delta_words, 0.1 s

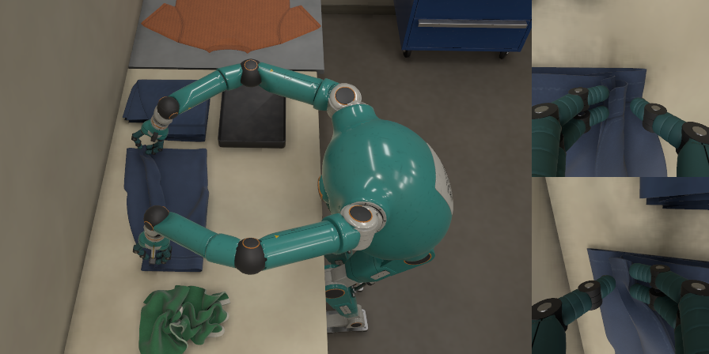R -426 1613 1282, -48 88 0, 88 48 0, 13, tips 0 -13 142, 12 17 144, -12 17 144. L -350 1616 854, -21 98 0, -98 -21 1, 21, tips 0 19 143, 12 -19 145, -12 -19 145. Base. Camera 1651, 0 81 58, 100 0 0

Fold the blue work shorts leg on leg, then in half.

R left 11 down 1 tipleft 2 open 17t500489504i500506502m500507502 L left 7 tipleft 3 open 10t500506502i500496501m500497501
